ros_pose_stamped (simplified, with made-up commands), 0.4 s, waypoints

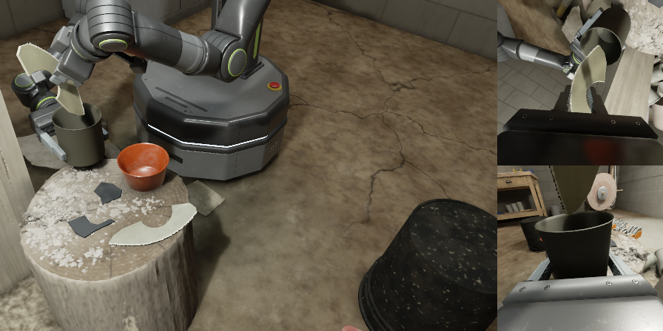R 573 42 363, 17 97 -17, 99 -17 0, 94. L 582 35 547, -2 -73 -68, 84 35 -40, 34. Camera 1027 672 989, -67 -32 -67, -52 85 11
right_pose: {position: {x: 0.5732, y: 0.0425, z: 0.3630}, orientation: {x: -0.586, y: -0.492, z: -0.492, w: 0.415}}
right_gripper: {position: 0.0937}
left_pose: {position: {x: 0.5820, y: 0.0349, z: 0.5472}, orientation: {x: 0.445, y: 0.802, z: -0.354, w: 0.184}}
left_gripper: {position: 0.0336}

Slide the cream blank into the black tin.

right_pose: {position: {x: 0.5732, y: 0.0424, z: 0.3632}, orientation: {x: -0.586, y: -0.492, z: -0.492, w: 0.415}}
right_gripper: {position: 0.0878}
left_pose: {position: {x: 0.5785, y: 0.0280, z: 0.4879}, orientation: {x: 0.419, y: 0.836, z: -0.331, w: 0.127}}
left_gripper: {position: 0.0273}
